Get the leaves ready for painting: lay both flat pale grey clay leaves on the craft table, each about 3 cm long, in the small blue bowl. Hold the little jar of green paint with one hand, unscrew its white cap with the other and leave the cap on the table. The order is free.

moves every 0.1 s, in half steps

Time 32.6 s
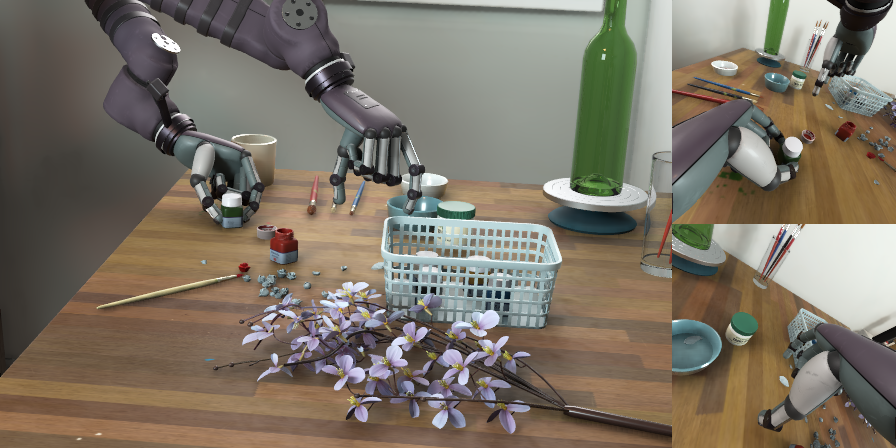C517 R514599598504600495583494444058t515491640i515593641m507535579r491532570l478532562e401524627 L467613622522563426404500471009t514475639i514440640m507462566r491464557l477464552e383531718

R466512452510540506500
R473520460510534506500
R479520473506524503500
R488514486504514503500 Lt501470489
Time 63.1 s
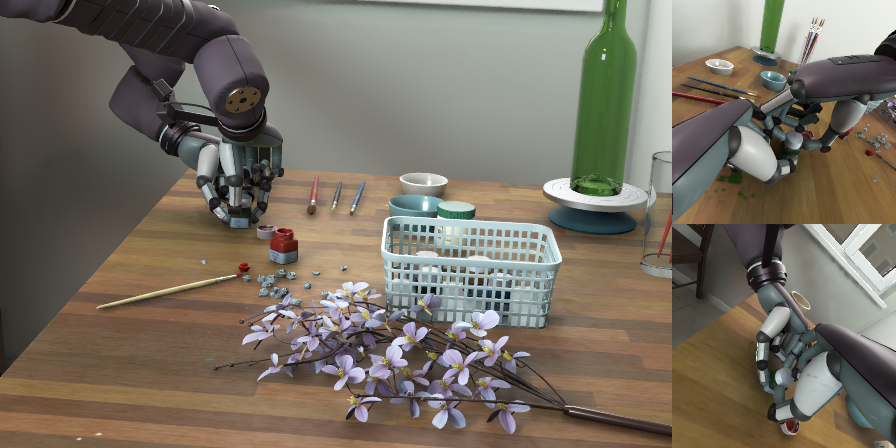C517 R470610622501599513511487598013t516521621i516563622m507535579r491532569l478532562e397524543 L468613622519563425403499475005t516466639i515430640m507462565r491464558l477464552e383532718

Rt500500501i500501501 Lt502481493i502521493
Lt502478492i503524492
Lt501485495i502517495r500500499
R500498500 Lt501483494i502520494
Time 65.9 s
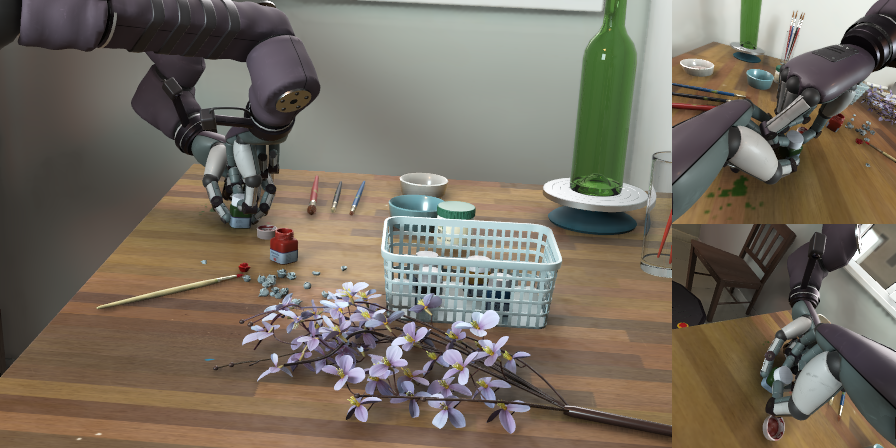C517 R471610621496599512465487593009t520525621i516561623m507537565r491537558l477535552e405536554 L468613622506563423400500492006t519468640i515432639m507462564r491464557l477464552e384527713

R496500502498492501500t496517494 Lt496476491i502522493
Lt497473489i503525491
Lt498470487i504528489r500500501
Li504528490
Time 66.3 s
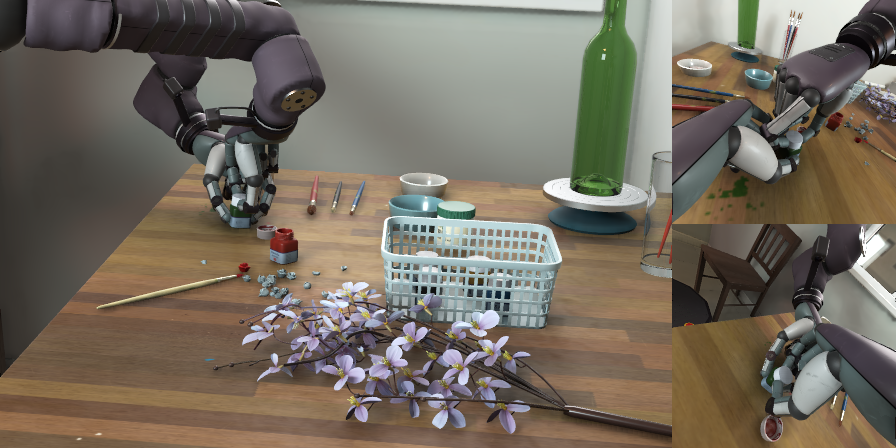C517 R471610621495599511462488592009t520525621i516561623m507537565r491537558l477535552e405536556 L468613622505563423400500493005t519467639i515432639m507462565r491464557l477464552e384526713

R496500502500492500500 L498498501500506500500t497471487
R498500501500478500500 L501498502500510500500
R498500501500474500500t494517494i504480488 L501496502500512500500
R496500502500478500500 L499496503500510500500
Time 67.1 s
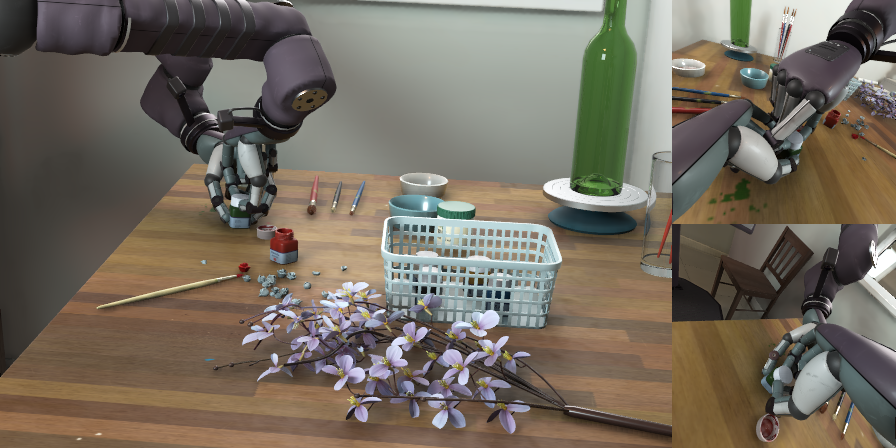C517 R471610621494599511452487587009t520526621i516561623m507537565r491537558l477535552e407538560 L468613622501563423400500498005t519467639i516432639m507462566r491464558l477464552e385525711

Lt496471487
hold
Rt493516494i505479488 L499494503
hold
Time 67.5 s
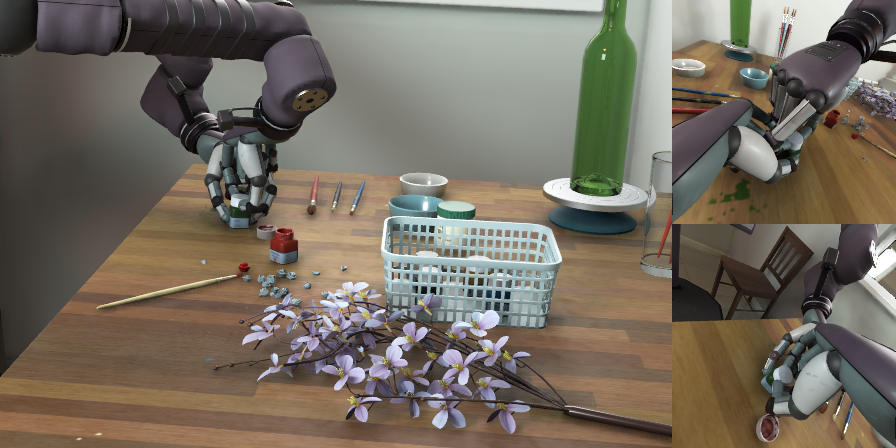C517 R471610621494599511452487587009t520526621i519561623m507537565r491537558l477535552e407538560 L468613622501563423400500498005t519467640i516433639m507462566r491464558l477464552e385525711

hold
Rt494518494i493486492
Rt503517495i493492497 L495498498
Rt505512497i497496501
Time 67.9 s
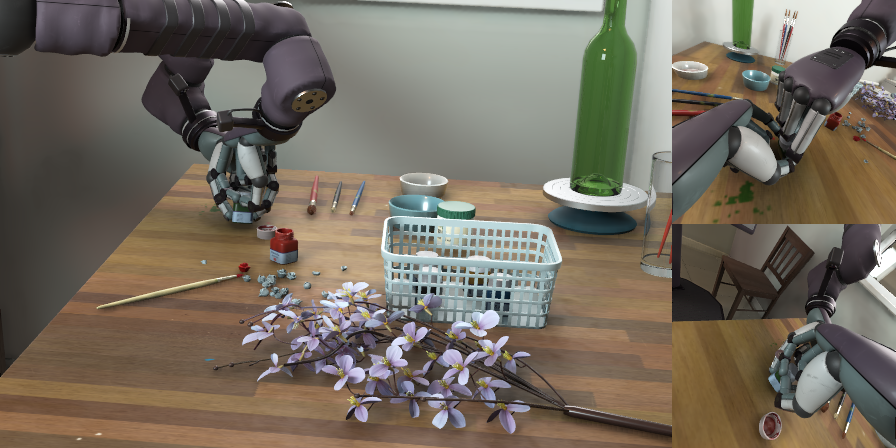C517 R470611621494599511451488587000t513536618i521547616m507537565r491537558l477535552e407538560 L469612624502563423400500498004t515466639i516431640m507462566r491464558l477464552e384524711

Ri499491497 Lt500473489i502530488
Rt504506498i500492496m500500502r500499501
Rt502496502i499501499m500499506r500497505l501498504 Lt503475490i503532487
Rt501484503i497514502m500498511r500498506l501497507
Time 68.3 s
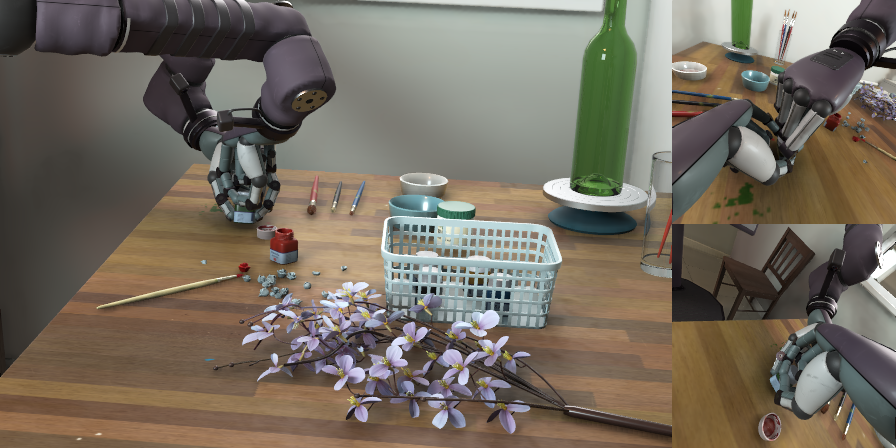C517 R470611621494599511451488586000t514537618i519547619m507537567r491535559l477535553e407538560 L469612624501563423400500498004t512464638i515429640m507462566r491464558l477464552e385524711

Rt501480503i498519503m500500509r500496509
Ri497521505m500500508r500498508l500499506
Rt499492500i496520505m500500505l500499504 Lt505476491
Ri496519505m500499503r500500503
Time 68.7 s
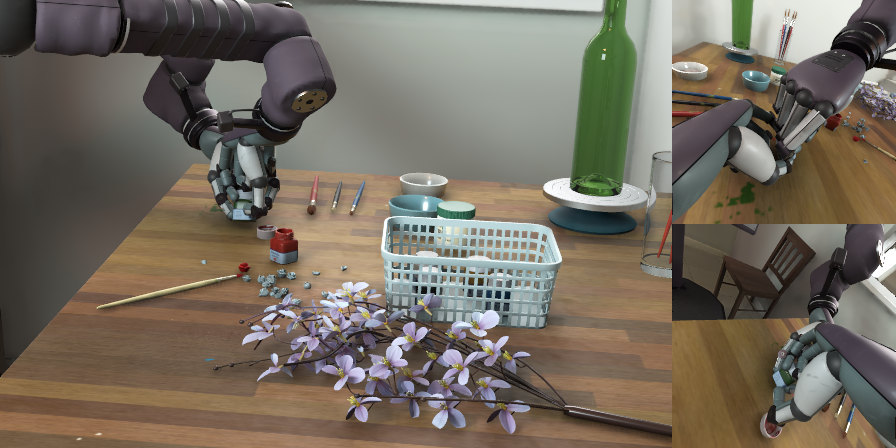C517 R471611620494599510451488586015t515518621i518559618m507536579r491532569l478532561e407538560 L469612624501563423400500498003t510464637i519430640m507462566r491464558l477464552e384524711

Ri495519506
Ri494520506m500499501 Lt508476491
Ri493520506
Ri493521507 Lt510476491
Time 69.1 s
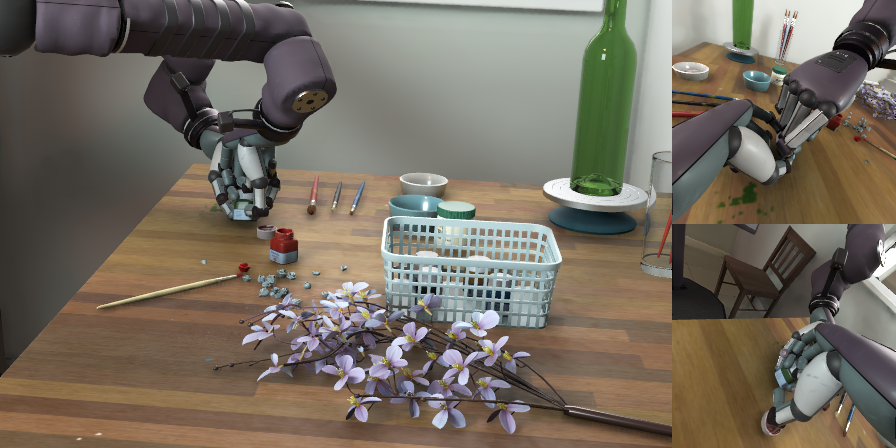C517 R471611619494599510451489586017t515517621i516562619m507535579r491532570l478531562e407538560 L469612625501564423400500498003t510463637i520430640m507462566r491464558l477464552e384524711

Ri493522507
Ri493523507m500499501 Lt512476491i499532487
Ri493524507
Ri493525507
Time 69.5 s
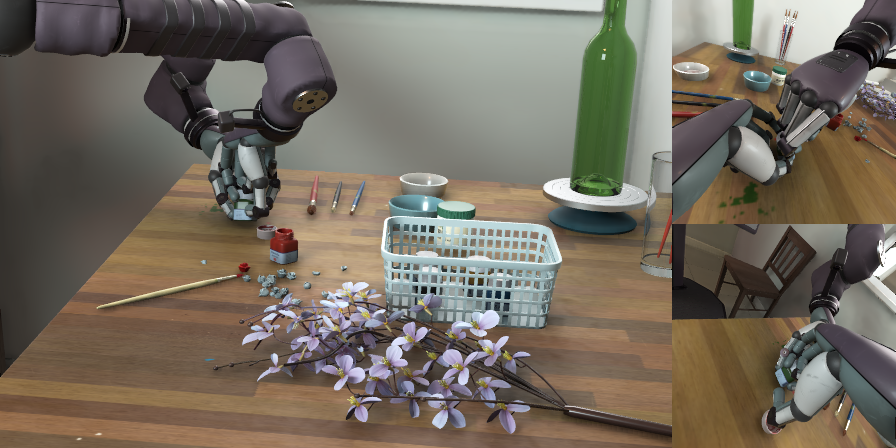C517 R471611619494599510451489586017t515517621i516564620m507534581r491532570l478531562e407538560 L469612625501564423400500498003t510464637i518430640m507462566r491464558l477464552e384524711

Ri493525507 Lt513475490i500531488
R496496518i493525508m500501499
R494496510i493526508
R494496501
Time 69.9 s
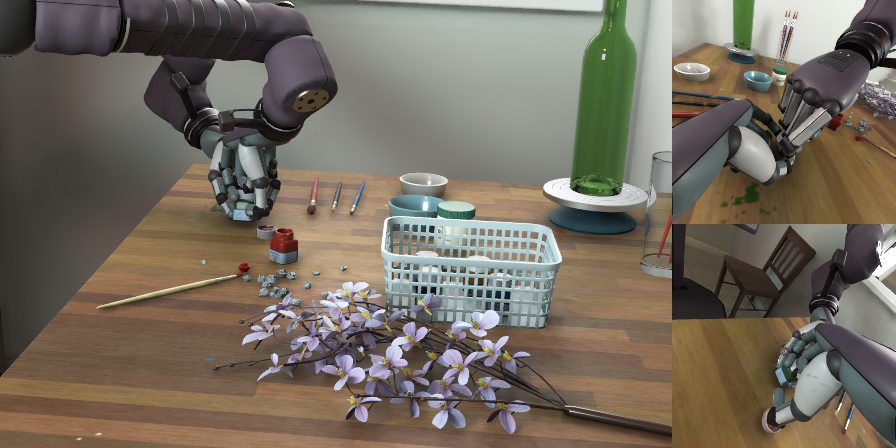C517 R471611619494599510451489586018t515517621i515565621m507535580r491532570l478531562e407538560 L469612625501564423400500498004t511465638i514430640m507462566r491464558l477464552e384524712

R492496493i493525506
R490496489i493524505 Lt514474490
R490490489
R491484491i494521504
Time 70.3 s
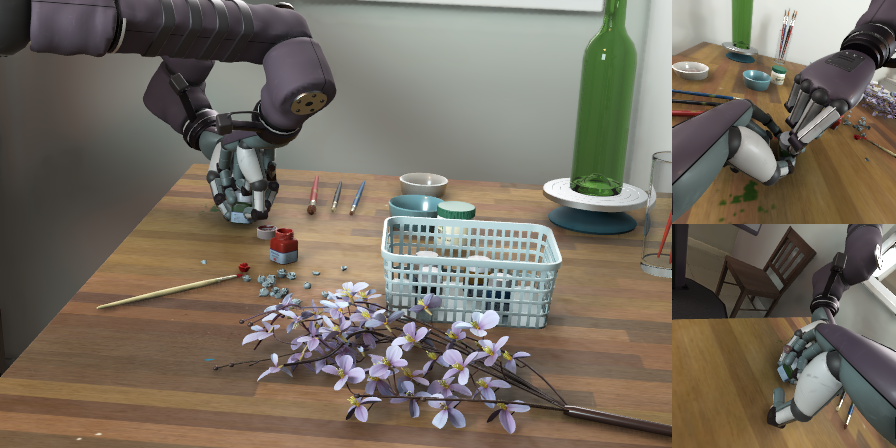C517 R471611615494599510451489587021t515517621i514571624m507535580r491532570l478531562e406537557 L469613625501564423400500499005t514467639i514432639m507462566r491464558l477464552e384524712

R492472497i494519504e498496492 Lt511471488i504528489
R497466495i499497499 Lt502471488i504527490
R498458496i500490498
R499456498i502484497 Lt493480493i504520494r500500499
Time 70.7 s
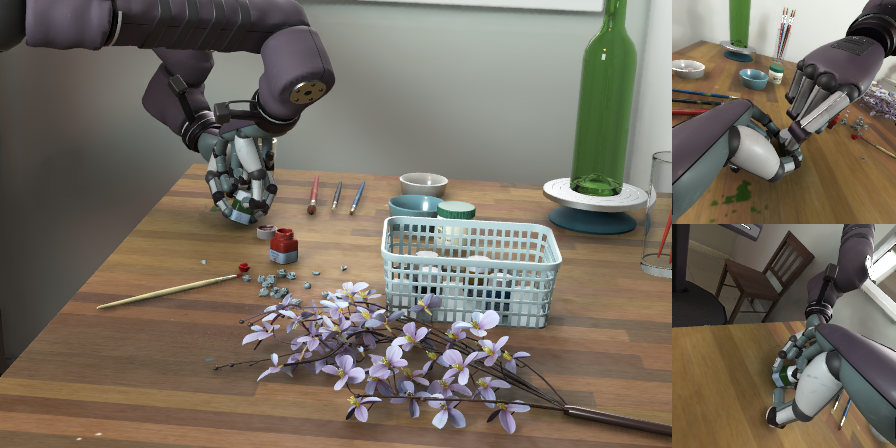C517 R470606615494599511451488586027t515517621i513583626m507535580r491532570l478531562e405536556 L468613623501563423400500499003t527465639i513433639m507462566r491464558l477464552e385525711

R500466500i502486497 Lt491487496i503512497m500500499r500499499l500500499
Rt501500500i502490497 Lt490490497i503510498
R498492501
Ri500498499 Lt497488496r500501500l500500501
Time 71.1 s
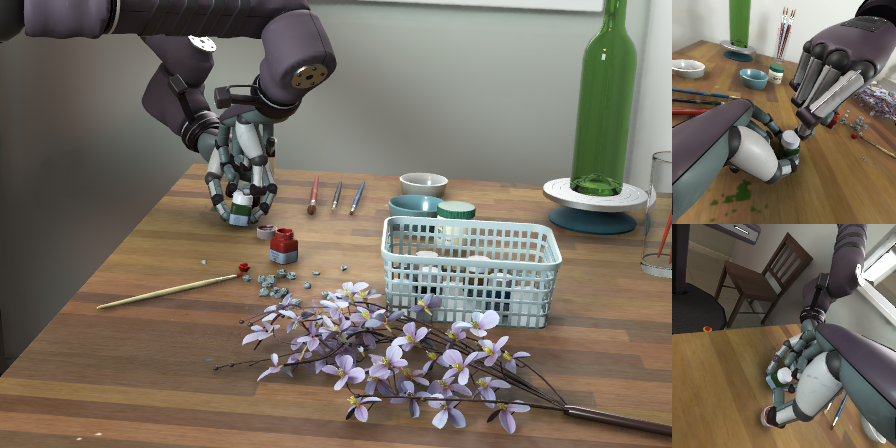C517 R470602615494599511451488586020t516517621i515569623m507535580r491532570l478531562e405534556 L468613623500563423400500499006t518468639i514431640m507462565r491463557l477464551e385525711

hold
Ri500499500
R496496505499516498500t499500500i500498499 L496498500500494500500
R495492512496544497500t499505499i501493497m500500498r500501498l500501499 L493496499499486498500
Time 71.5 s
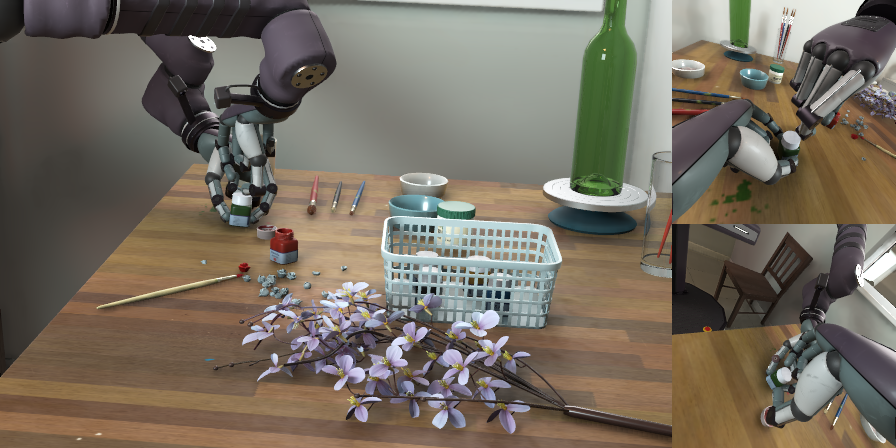C517 R470602615494599511452488587019t516517621i515567623m507535580r491532570l478531562e405533555 L468613623501563423400500499006t517468639i515431640m507462565r491464557l477464552e385525711

R494488519495570498500t499501500i500498499m499500500r500500499l500500501 L488494499499476498500
R492486524493584499500t500506499i501494498m500500498r500500497l500501498 L487496497500472500500
R490490525493590499500t500498500i500500501m500500501r500500501l500500501 L487496497500470500500
R490494525493592499500t501504500i501494499m500500498r500500499l500500498 L487498497500470500500
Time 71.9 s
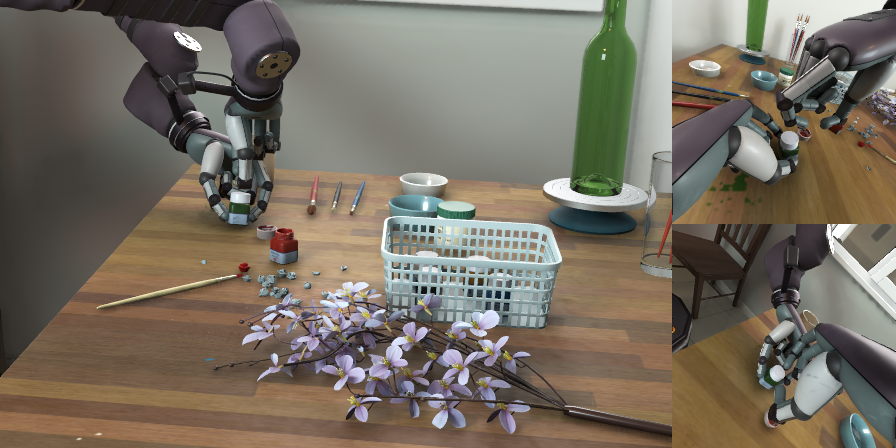C517 R470601618499600508491492599012t515521620i516562621m506535578r491532568l478532561e398522546 L467613622512563424401500485006t517467639i515431640m507462565r491464557l477464552e383528716

R491500527493592499500t500498501i499503502m500500502r500500502l500499501 L487498497500468500500
R492504529493592499500t500499501 L488500499500468500500
R494504523496578500500 L490500498500474500500t500494498i501506498
R497500513499550498500l500500501 Lt500501500i500501500
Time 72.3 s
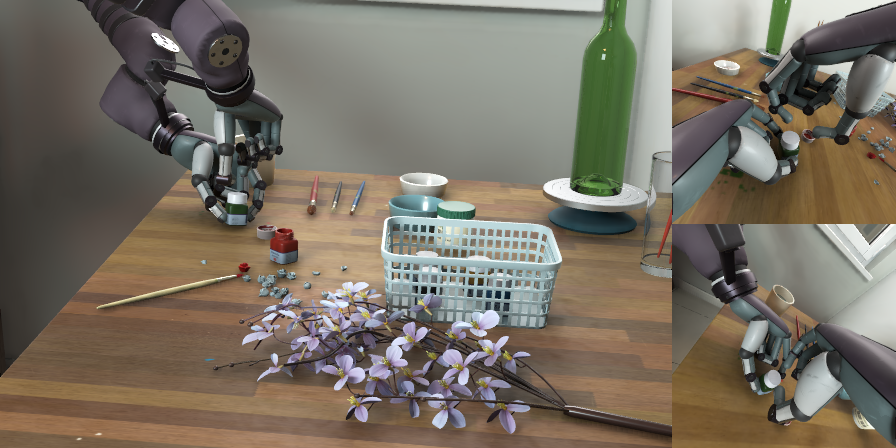C517 R469602622501600503539497592015t515520622i515564622m506535580r491532570l478531562e393503551 L466613622524564427405500468006t517468639i515431640m507462565r491464557l477464552e383533720

L496500500499492498500t500502500i500498500
Lt500504500i500496500
Lt500516500i500489500m500501504r500502503l500501502
L498498501500500500500t499525500i500485500m500503508r500503507l500502505
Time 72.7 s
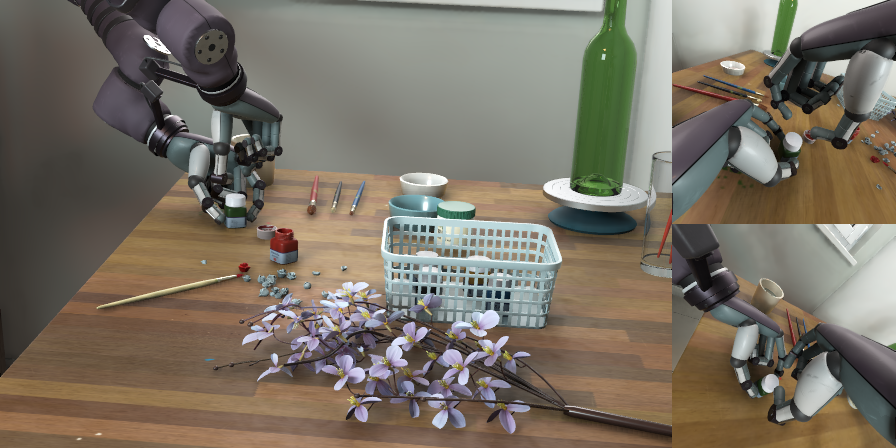C517 R469602622502600503549496587015t515519622i515565623m506535580r491532570l478531563e392498554 L466613622527563427406500465015t517474639i515425640m507462565r491464557l477464552e383535720

Lt499520500i500492501m500502510r500504508l500502505
Li500501501m500502509r500502508l500501506
Li500507500m500500507r500501506l501502505
Lr500500504l501502504
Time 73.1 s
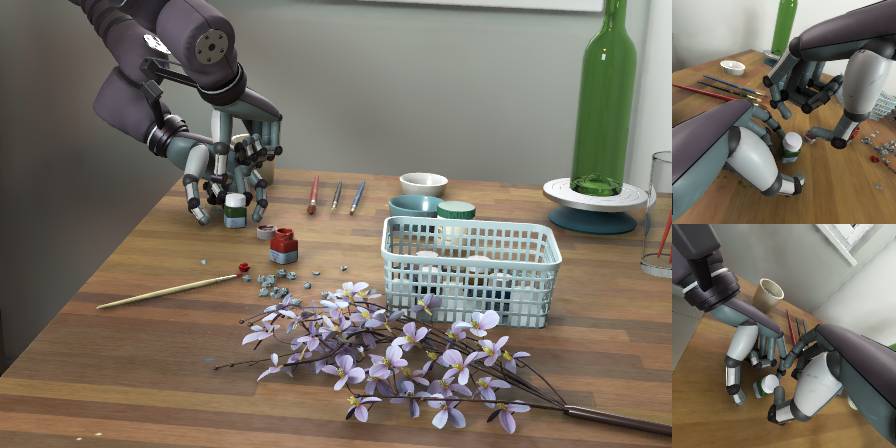C517 R469602622502600503549496587015t515519622i515565623m506535580r491532570l478531563e392498554 L466613622527563427406500465036t516493639i515420641m507465577r491468567l477467560e383535720

Ll501502503
Lt499500500m500500501r500500501
Lr500500501l500500501
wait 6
L506500503500512500500t500496500i500505500
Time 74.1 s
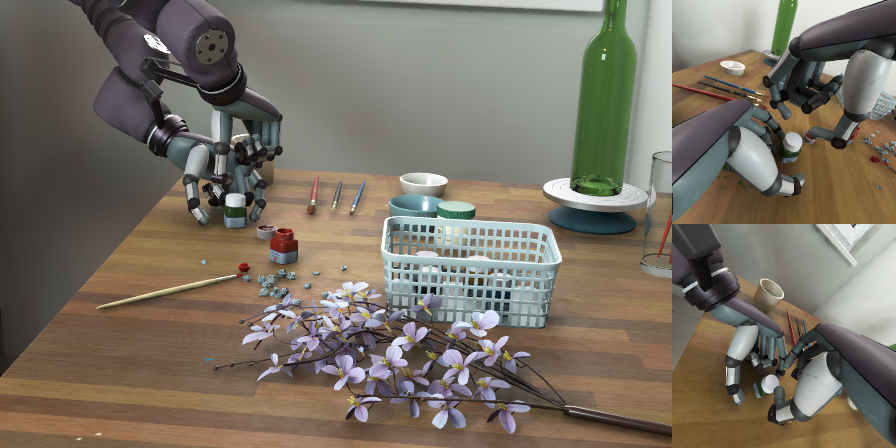C517 R469602622502600503549496587015t515519622i515565623m506535580r491532570l478531563e392498554 L466613622527563427406500465035t515494639i515423640m507465580r491468570l478468563e383535720

L514500506499522498500
L515500508499520498500t500496500
Li500504500
Li500504500
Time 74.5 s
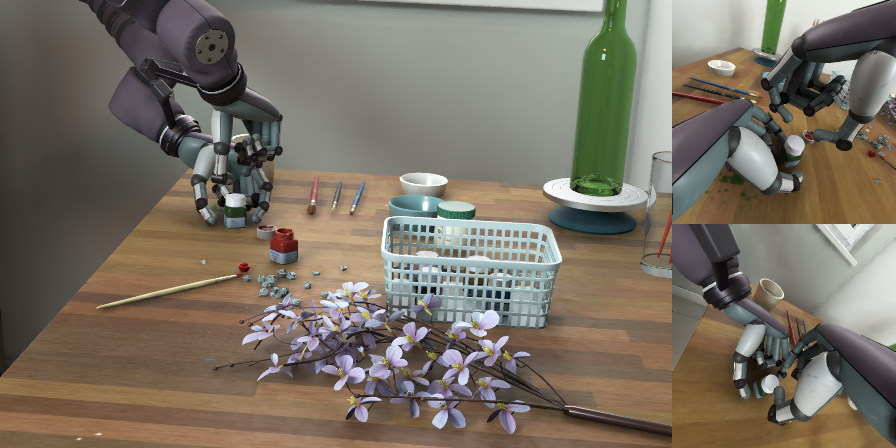C517 R469602622502600503549496587015t515519622i515565623m506535580r491532570l478531563e392498554 L468613623520563425403500474027t515489640i515429640m507465580r491468570l478468562e383533719

L498496501500502500500t500503500i500504500
Li500504500
Li500504500
L498498501i500504500
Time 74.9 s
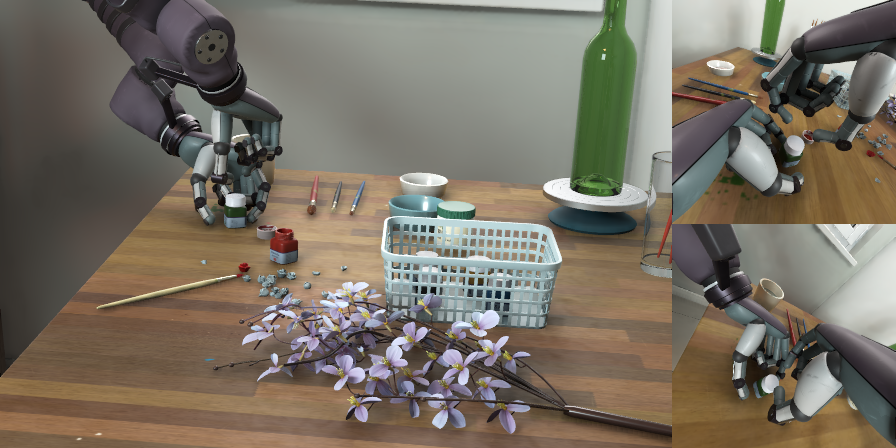C517 R469602622502600503549496587015t515519622i515565623m506535580r491532570l478531563e392498554 L468613623520563425403500475028t515492640i515434640m507465580r491468570l478468563e383532719

Li500504500
Li500504500
Li500504500
Li500504500
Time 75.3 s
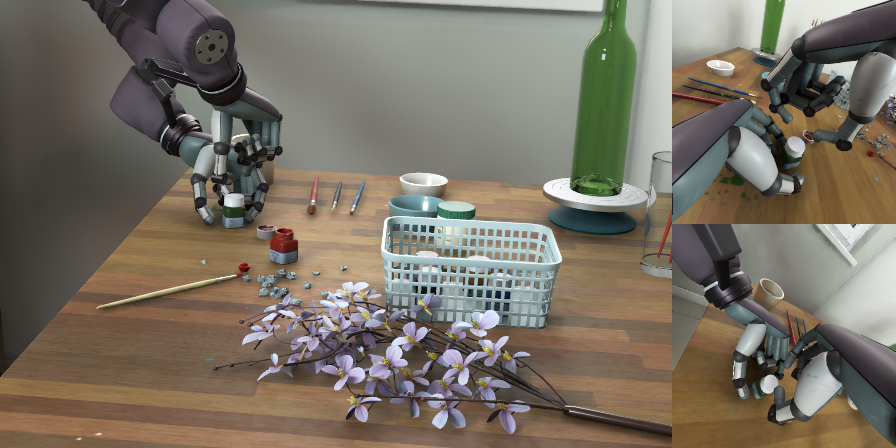C517 R469602622502600503549496587015t515519622i515565623m506535580r491532570l478531563e392498554 L468613623520563425403500475025t515492640i515439640m507465580r491468570l478468563e383532719

Li500504500
Li500505500
Li500505500
Li500505500
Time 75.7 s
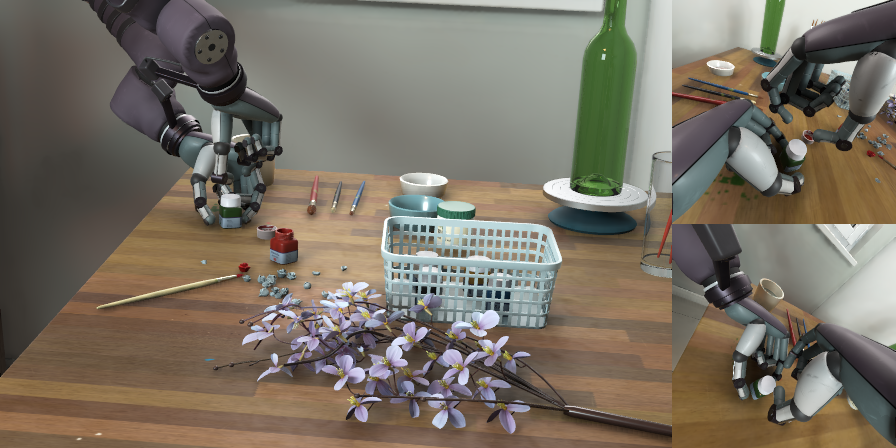C517 R469602622502600503549496587015t515519622i515565623m506535580r491532570l478531563e392498554 L468613623520563425403500475023t515492640i515444641m507465579r491468570l478468563e383532719

Li500505500
Li500505500
Li500505500
Li500506500
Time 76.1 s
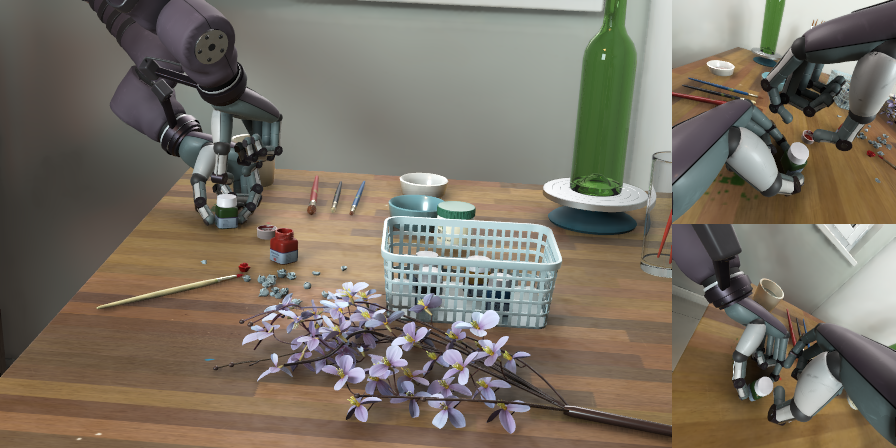C517 R469602622502600503549496587015t515519622i515565623m506535580r491532570l478531563e392498554 L468613623520563425403500475020t515492640i515449641m507465579r491468570l478468563e383532719

Li500506500
Lt500495500i501504498
Lt501482498i503514492m500500497r500499497l500500498
Lt502470495i505524485m500500496r500500496l500500497
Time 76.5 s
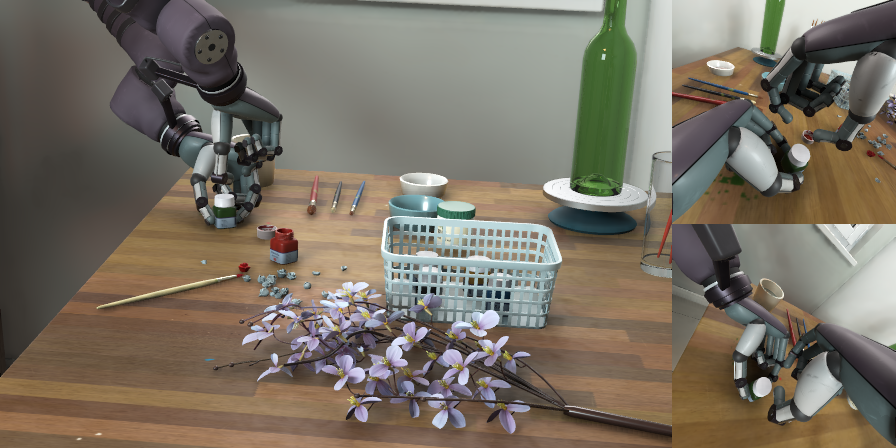C517 R469602622502600503549496587015t515519622i515565623m506535580r491532570l478531563e392498554 L468613623520563425403500475016t515490640i516453640m507465578r491467568l478468562e383532719

Lt502467493i505528483r500500496l500500497
Lt503466492i506530482m500500496r500499496l500500497
Li506531482m500500496r500499496l500499497
Lm500500496l500499497
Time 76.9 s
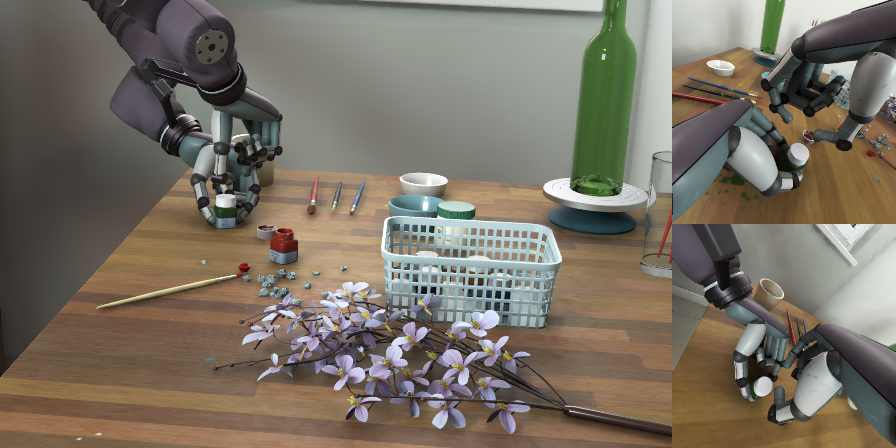C517 R469602622502600503549496587015t515519622i515565623m506535580r491532570l478531563e392498554 L468613623520563425403500475014t515488639i515453640m507465573r491467563l478468557e383532719

Lm500500496r500499497l500499497
hold
Lm500500496r500499497l500499497
R495500498500508500500t500502500i500498500
